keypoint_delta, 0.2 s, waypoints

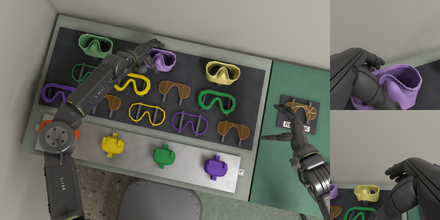R 321 884 92, -65 67 35, 40 -9 91, 81, tips 13 -10 103, 18 89 104, 3 90 105, -11 90 102, -24 88 86. L -8 1084 350, 60 79 -12, -22 2 -98, 81, tips 13 10 103, 18 -89 104, 3 -90 105, -11 -90 102, -24 -88 86. Base. Camera 1146, 1 99 14, 100 -1 0

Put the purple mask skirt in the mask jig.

R500500500 L499500500t500499501i500501501m500502500r500501500l500501501 B500500500
